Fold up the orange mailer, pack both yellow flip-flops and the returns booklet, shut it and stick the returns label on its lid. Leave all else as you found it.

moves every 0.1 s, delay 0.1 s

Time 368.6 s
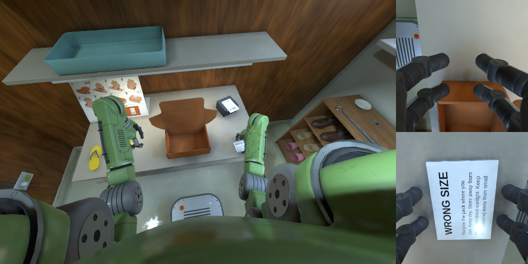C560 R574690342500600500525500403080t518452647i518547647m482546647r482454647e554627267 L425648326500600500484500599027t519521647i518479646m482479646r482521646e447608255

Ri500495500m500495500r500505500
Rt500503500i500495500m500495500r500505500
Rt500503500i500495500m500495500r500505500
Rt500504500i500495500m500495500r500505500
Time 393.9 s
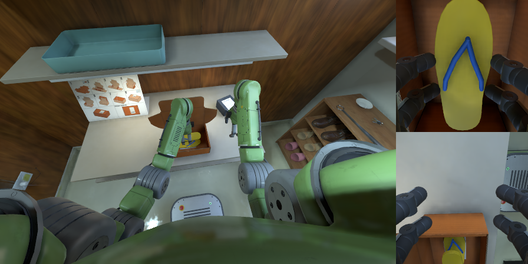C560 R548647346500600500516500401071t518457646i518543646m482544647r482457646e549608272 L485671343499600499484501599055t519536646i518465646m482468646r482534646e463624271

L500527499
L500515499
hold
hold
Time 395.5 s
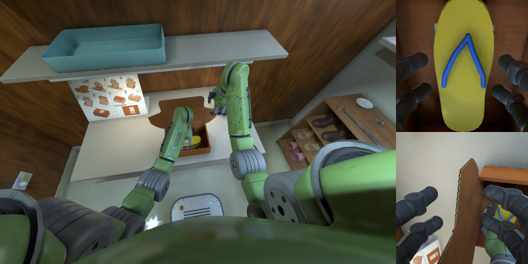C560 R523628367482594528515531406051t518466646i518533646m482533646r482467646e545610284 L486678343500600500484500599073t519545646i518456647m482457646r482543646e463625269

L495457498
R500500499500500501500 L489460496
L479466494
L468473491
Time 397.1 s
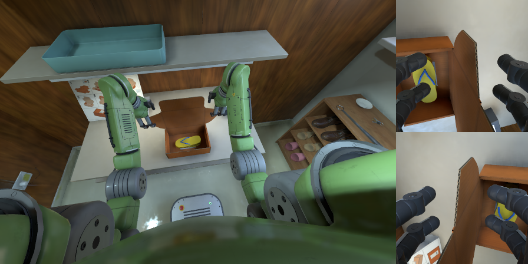C560 R523629367481594528515531406053t518466647i518534646m482534647r482466646e545610284 L443629352508595530485471595073t519544646i518456646m482456646r482544646e448608267

hold
L500500498501500500500
hold
hold
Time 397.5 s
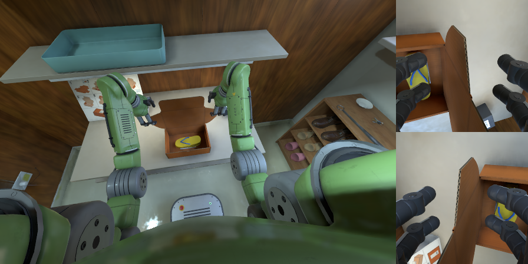C560 R523628367481594528515531406053t518466647i518534646m482534647r482466646e545609284 L443628353509594533485469594073t519544646i518456646m482456646r482544646e448609268

L501500499
L501501499
hold
hold
hold
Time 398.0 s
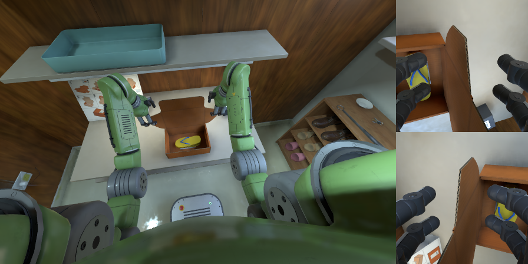C560 R523628367481594528515531406053t518466647i518534646m482534647r482466646e545609284 L443629353509594533485469594073t519544646i518456646m482456646r482544646e448610267

R499505500t500505500i500496501m500495500r500505501 L501504500t500495500i500505500m500505500r500495500
R498511502 L502510502
R498514503t500505500i500495500m500495500r500505500 L502513504t500495500i500505500m500505500r500495500
R498513503t500505500i500495500m500495500r500506500 L502514504t500495500i500505500m500505500r500495500
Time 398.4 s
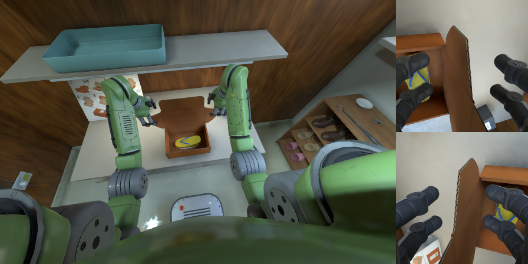C560 R523631368481594528515531406046t518470647i518531647m482530647r482470647e545611284 L444632354509594533485469594065t519540646i518459646m482460646r482540646e448611267

R498513503t500505500i500495500m500495500r500506500 L502514503t500495500i500505500m500505500r500495500
R498513502t500505500i500495500m500495500 L501513502t500495500i500505500m500505500r500495500
R498512502501500500500t500505500i500495500m500495500r500506500 L502512502t500495500i500505500m500505500r500495500
R498511502t500505500i500495500m500495500r500506500 L502512502t500495500i500505500m500505500r500495500
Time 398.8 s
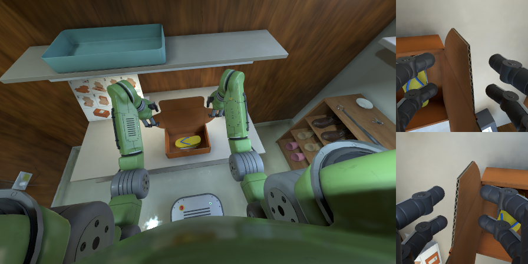C560 R522637369481594528515531406034t518475647i518526647m482525647r482475647e545613284 L444638356509594533485469594054t519534646i518465647m482465646r482535646e448614267

R499508501t500505500i500495500m500495500r500506500 L501507501t500495500i500505500m500505500r500495500
Rt500505500i500495500m500495500r500506500 L500502500t500495500i500505500m500505500r500495500
Rt500505500i500495500m500495500r500506500 Lt500495500i500505500m500505500r500495500
Rt500505500i500495500m500495500r500506500 Lt500495500i500505500m500505500r500495500
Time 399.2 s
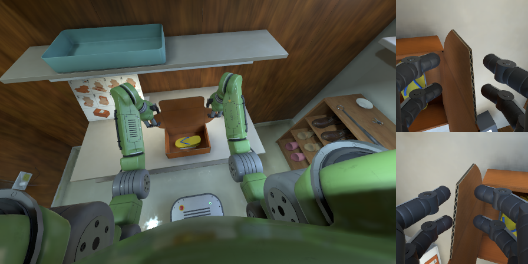C560 R521640370481594528515531406021t518483647i518519647m482519647r482483647e545615283 L445640356509594533485469594041t519527646i518471647m482471646r482529646e448616267

Rt500505500i500495500m500495500r500506500 Lt500495500i500505500m500505500r500495500
Rt500505500i500495500m500495500r500506500 Lt500495500i500505500m500505500r500495500
Rt500505500i500495500m500494500r500506500 Lt500495500i500505500m500505500r500495500
Rt500505500i500495500m500494500r500506500 Lt500495500i500505500m500505500r500496500
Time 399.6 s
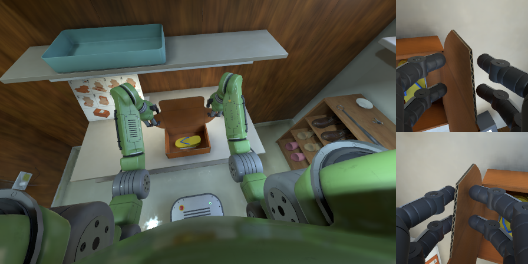C560 R521640370481594529515531406011t518488647i518514647m482514647r482489647e545615284 L445640357509594533485469594031t519522646i518476647m482476646r482524646e448616267

Rt500505500i500495500m500494500r500506499 Lt500495500i500505500m500505500r500496500
Rt500505500i500495500m500494500 Lt500495500i500505500m500505500r500496500
Rt500501499i500498499m500498499 Lt500495500i500505500m500505500r500496500
Rt500505497i500490496m500490495r500512495 Lt500495500i500505500m500505500r500496500
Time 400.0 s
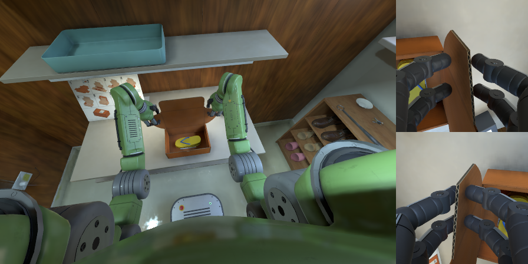C560 R521640370481594529515531406002t518493647i518511647m482509648r482492648e545615284 L445640356509594533485469594019t519516646i518481647m482482646r482519646e448616267

Rt500511494i500482491m500482490r500520490 Lt500495500i500505500m500505500r500496500
Rt500515492i500477488m500477487r500525486 Lt500495500i500505500m500505500r500496500
Rm500478488 Lt500495500i500505500m500505500r500496500
Ri500480490 Lt500495500i500505500m500505500r500496500
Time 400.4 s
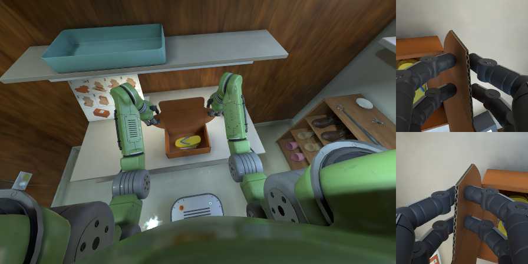C560 R521640370481594528515531406000t518494646i518508646m482507646r482494647e545615283 L445640356509594533485469594007t519510646i518487647m482488646r482515646e449616267

Lt500495500i500505500m500505500r500495500
Lt500499500i500505500m500505500
L500499499t500501500i500500499m500505500r500495500
R501498498 Li500500499m500501500r500495500
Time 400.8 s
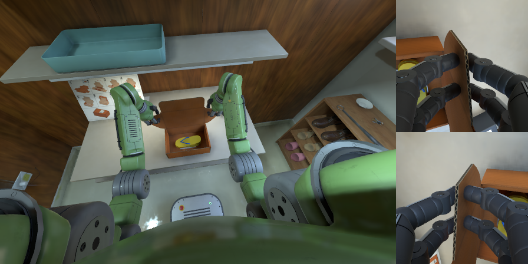C560 R521640370481594528515531406000t518494646i518508646m482507646r482494647e545615284 L445640356509594533485469594002t519507647i518490648m482492647r482510647e449616267

L500498499t500494498i500507497m500505498r500495498
Lt500488495i500516494m500514493r500487494
Lt500483492i500524489m500522488r500480489
Lt500483491i500524487m500524486r500479487
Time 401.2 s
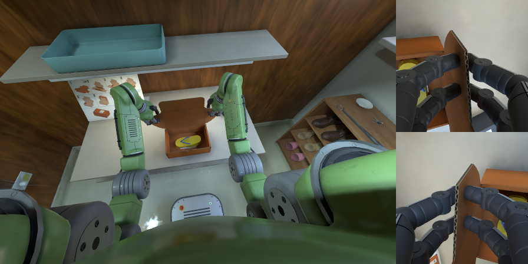C560 R521640370481594528515531406000t518494646i518508646m482507646r482494647e545615283 L445640356509594533485469594000t519506647i518492646m482493647r482508646e448615267

R501499496498503500500 L501500496498496499500i500523488m500522487r500479488
R501500490493509501500 L502500490494490497500m500522488
R501500486491514503500 L502500486492486495500m500521488
R501500485492517503500 L503500486493484494500r500480489
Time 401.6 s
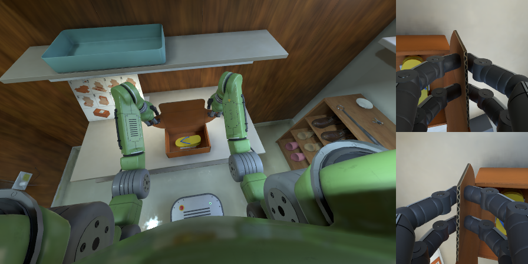C560 R522640367483596524506525403000t518494645i518508646m482508646r482494646e545614283 L445640354509596528475475593000t519506647i518493646m482494646r482508646e449615267

R501501486494518503500 L504501487496482495500
R500501488496519504500 L504501488498481495500
R499501489497519504500 L504501489499481495500
R498501490498519504500 L505501491499481495500
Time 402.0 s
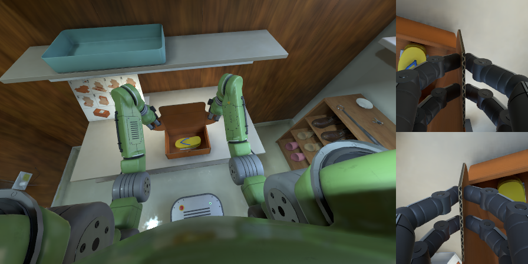C560 R522641362484596521479518404000t518494645i518508646m482509647r482496646e545615281 L446641349508596525450482584000t519506646i518493646m482493646r482507645e449615265

R497501491499520504500 L505502492500481496500
R496501492500520504500 L506502493501481496500m500522488r500482491
R496501492500519504500 L506501493502480496500
R496501492500519504500 L506501494501481495500
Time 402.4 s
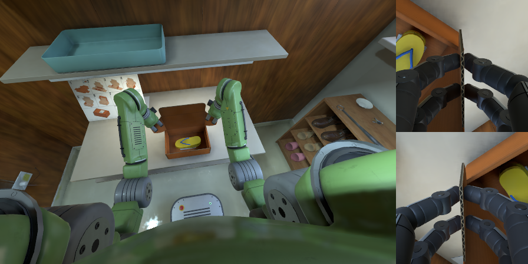C560 R521642358486596525449515416000t518495645i518508646m482509646r482496646e545619277 L448642346505596529424485564000t519506646i518493646m482494646r482507645e451620261

R495501493500519504500 L507501495501481495500
R495500494500519504500 L507501495502481496500
R495500494500519505500t500513494m500476487r500521488 L507501496502481496500
R494500494501519505500 L507501496502481496500
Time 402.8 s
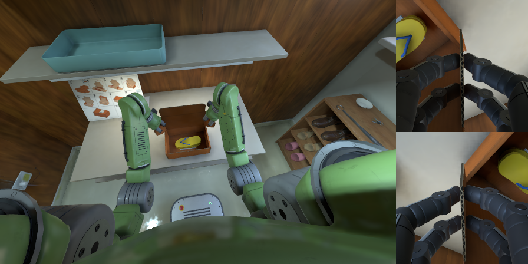C560 R520642356488595528429512431000t518495645i518508646m482509647r482496646e544621275 L451642344502595531410488543000t519505646i518492646m482494646r482507646e452622259

R494501494501519504500 L508501496502481495500
R494500494500520504500 L508501497502481495500
R494500495500520505500 L507501497502481496500
R494500496501519505500 L507500498502481496500i500524487
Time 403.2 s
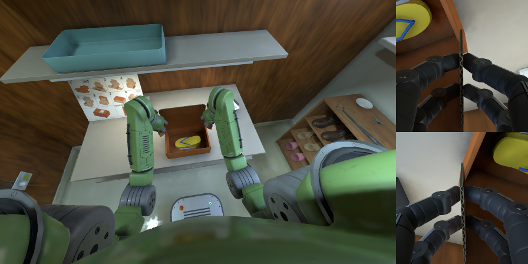C560 R517643354491594532411507455000t518495645i518508646m482509646r482495646e544624273 L453643343499594534401493515000t519505646i518492646m482494646r482507646e453624257

R494499496501518505500 L508500498502481496500
R493500496501519505500 L508501498502481496500
R494501494503517505500 L507502496504483496500
R496504491506513504500 L506505493508487497500
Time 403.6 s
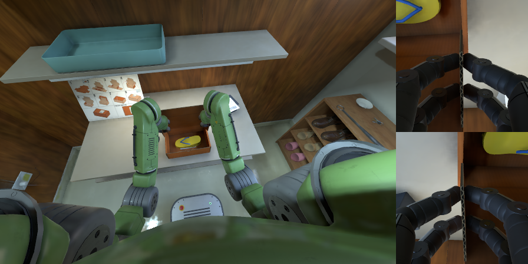C560 R514643352494593536401500483000t518495645i518508646m482509646r482495646e543627270 L456643342494593536401499484000t519505646i518492646m482494646r482507646e455627256

R499508486511508504500 L505509488512492499500
R501512483516503504500 L504513483516497502500
R503514481519501503500 L503516481519499503500
R503516482520500503500 L502517482520500503500
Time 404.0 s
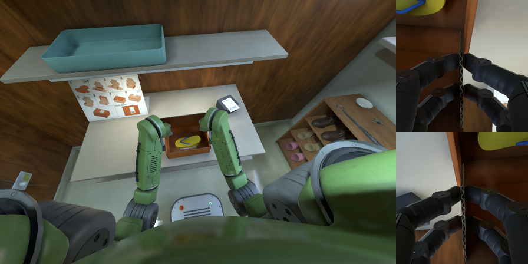C560 R515647348493585552400498490000t518495645i518508646m482509646r482496646e546633260 L458647338490585551403502477000t519505646i518492646m482494646r482507645e454633245

R502517484520499503500 L502518484520501503500
R502518485520499503500 L501519485520502504500e480495437
R503519487520499502500 L501521486520502504500
R503520488520498502500 L501522488520502504500r500483492
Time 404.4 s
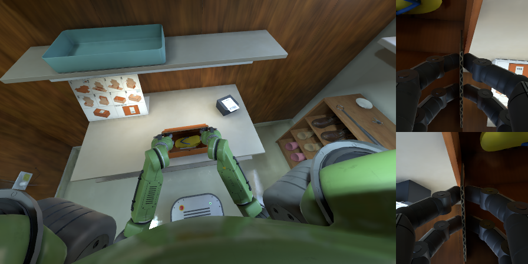C559 R516655342489564576401497489000t518495645i518508646m482509646r482496646e563637233 L459655332486564575402503479000t519505646i518492646m482493646r482507645e445635214

R503521490521499502500 L500523489520501504500
R502522491521500502500 L500523490520501504500
R501518493516499502500 L501519493516501503500
R500510496 L502511496509501501500
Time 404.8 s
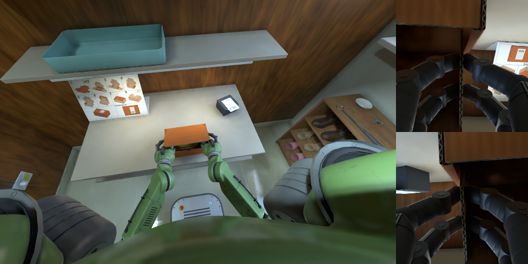C559 R516662339487543589401497487000t518495645i518508646m482509647r482496646e573634225 L459662329484543589402502481000t519505646i518492646m482493647r482506646e438633204

hold
L500501500
hold
Rt500506497i500489495m500487494r500511495 Lt500492496i500513494m500512494r500491496
Rt500499500i500499500m500499500r500501500 Lt500499500i500501500m500501500r500499500
